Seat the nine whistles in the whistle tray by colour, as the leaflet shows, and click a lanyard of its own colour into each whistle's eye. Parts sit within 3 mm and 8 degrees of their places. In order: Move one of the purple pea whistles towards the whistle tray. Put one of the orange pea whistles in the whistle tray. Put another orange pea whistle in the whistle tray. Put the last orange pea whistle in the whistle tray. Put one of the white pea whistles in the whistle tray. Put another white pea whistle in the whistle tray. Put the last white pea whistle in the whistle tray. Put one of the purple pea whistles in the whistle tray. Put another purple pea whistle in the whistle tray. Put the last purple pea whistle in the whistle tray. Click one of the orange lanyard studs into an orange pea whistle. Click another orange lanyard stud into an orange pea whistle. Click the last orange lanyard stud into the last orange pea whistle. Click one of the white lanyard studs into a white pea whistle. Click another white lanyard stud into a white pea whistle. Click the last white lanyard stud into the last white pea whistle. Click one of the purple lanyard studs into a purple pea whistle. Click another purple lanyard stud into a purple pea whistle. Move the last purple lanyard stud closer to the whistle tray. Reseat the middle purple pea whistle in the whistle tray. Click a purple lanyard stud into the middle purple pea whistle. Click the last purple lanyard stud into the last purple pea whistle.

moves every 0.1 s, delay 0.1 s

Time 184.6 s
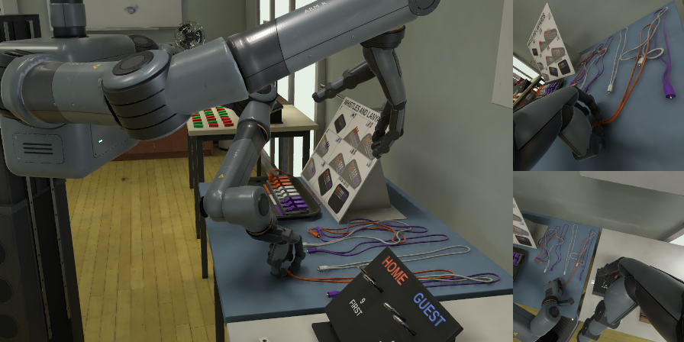C517 R536539456442574534579562500096t517487622i529606623m506607625r482607621e467522414 L516634508503600502441504419000t517466607i525445609m506456565r487458558e499550568

hold
Lt500502500i500498500
L500500500t500503500i500497500
L500495501t500505500i500494500m500500501e502495499
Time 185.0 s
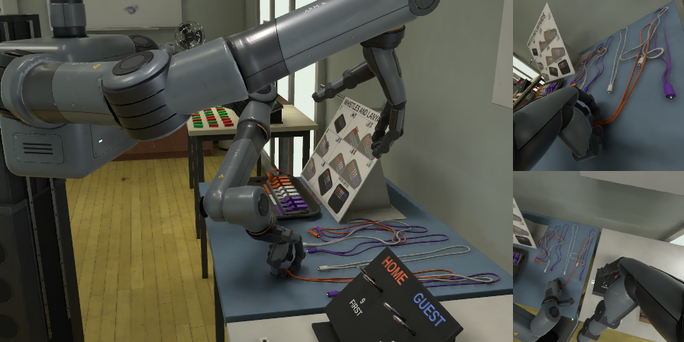C517 R536539456442574534579562500096t517487622i529606623m506607625r482607621e467522414 L516634508503600502441504419001t517467607i525444609m506456565r487458558e499550568

L500488501500501499500t500507501i501490500m500501505r500501504e503491503
L499482502498509498500t500504501i500493500m500501507r500501505e504485511
L496480505496519497500m500500507r500501506e504480521
L493480509494526494500m500499505r500501505e503474532
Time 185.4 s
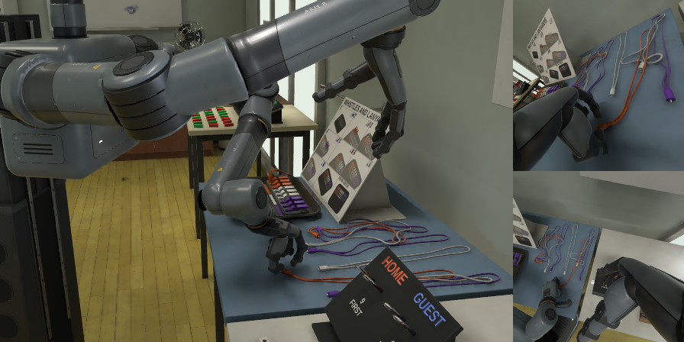C517 R537539456442574534579562500096t517487622i529606623m506607625r482607621e467522414 L516630508505600501437504423011t517473607i526435609m506457569r487459561e500546571

L491480512492530492500
L491481512489531492500m500500502e491480551
L492483511487530493500r500500501e483486558
L494486510486530494500
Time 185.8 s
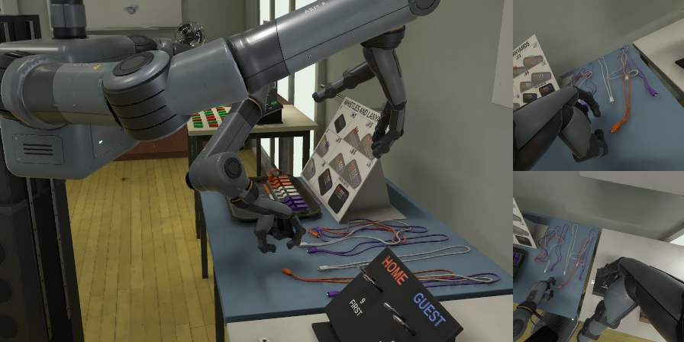C517 R537539456442574534579562500096t517487622i529606623m506607625r482607621e467522414 L513621512513598486410505456011t517473608i526434609m506456574r487460566e499536588

L496488508485531495500e469485559
L497490506486531497500e464489554
L500493505487530498500
L503496503489529500500
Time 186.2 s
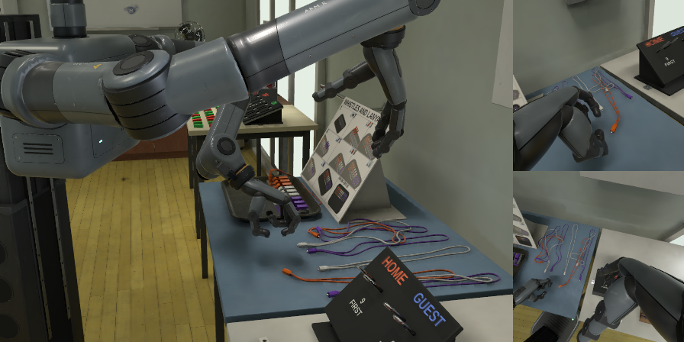C517 R537539456442574534579562500096t517487622i529606623m506607625r482607621e467522414 L511615515508592461400508500011t517473608i526434609m506456575r487460566e487530612

L504498501491528502500
L505500499493527503500
L506501499495526503500
L508502499498527503500
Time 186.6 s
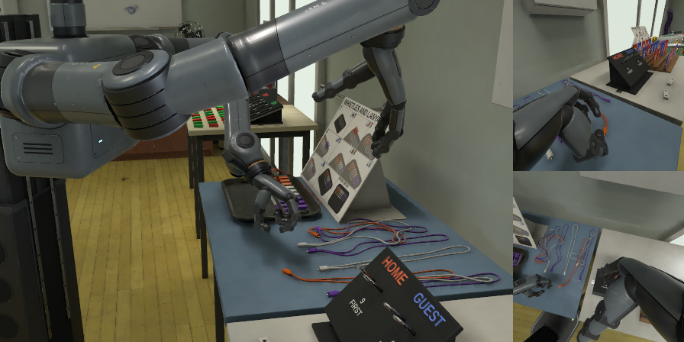C517 R536539456442574534579562500096t517487622i529606623m506607625r482607621e467522414 L511613515490587451407510536011t517473608i526434609m506456575r487460566e478528622

L509503498499528503500
L511503495501530503500
L511504494502532501500
L511505493504533500500
